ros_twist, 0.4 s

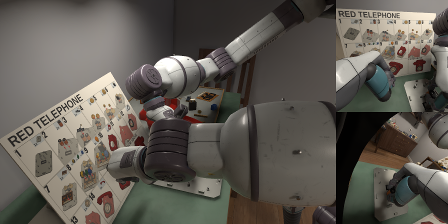R 688 -31 46, -3 3 -100, -39 92 4, 12, tips 22 40 153, 33 73 154, 9 73 154. L 820 55 89, -34 -42 -84, -85 52 9, 0, tips 30 -53 101, 26 -59 153, 8 -54 93. Base. Camera 924 523 503, -31 -84 -44, -94 34 1

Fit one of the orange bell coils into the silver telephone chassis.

right_twist: {linear: {x: 0.000, y: 0.000, z: -0.019}, angular: {x: 0.00, y: 0.00, z: 0.00}}
right_gripper: {position: 0.000}
right_thumb: {thumb_x: 0.000, thumb_y: 0.000, thumb_z: 0.000}
right_index: {index_x: 0.000, index_y: 0.000, index_z: 0.000}
right_middle: {middle_x: 0.000, middle_y: 0.000, middle_z: 0.000}
left_twist: {linear: {x: 0.000, y: 0.000, z: 0.000}, angular: {x: 0.00, y: 0.00, z: 0.00}}
left_gripper: {position: 0.000}
left_thumb: {thumb_x: 0.000, thumb_y: 0.000, thumb_z: 0.000}
left_index: {index_x: 0.000, index_y: 0.000, index_z: 0.000}
left_middle: {middle_x: 0.000, middle_y: 0.000, middle_z: 0.000}
cmd_vel: {linear: {x: 0.000, y: 0.000}, angular: {z: 0.000}}
